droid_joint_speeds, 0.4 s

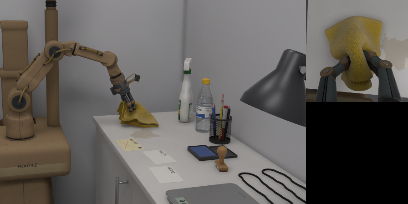R joints -87 28 79 -9 55 62, 68 445 925, -5 43 -90, 99 12 0, 12, tips 0 -13 120, 10 12 122, -10 16 121. Torso joints 339. Camera 1856 -67 1414, -92 31 -24, 32 95 3

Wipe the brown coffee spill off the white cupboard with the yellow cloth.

[-0.21, -0.14, 0.20, -0.19, -0.08, 0.49, 1.00, 0.000, 0.000, 0.000, 0.000, 0.000, 0.000, 0.000, 0.000, 0.000, 0.000]
